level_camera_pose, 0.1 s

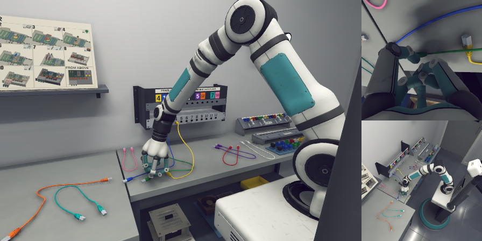R -117 416 672, -24 96 -11, 71 10 -70, 22, tips 0 -19 133, -14 4 115, 11 16 133, -11 15 133, 21 8 90. Base. Camera 1308, 0 27 96, 100 -2 0
R471604418476596489571510430022t500500500i500500500m500500500r500500500l500500500 B500500500

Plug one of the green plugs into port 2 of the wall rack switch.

R470607419478597492570510429022t500500501i495502492l499499503
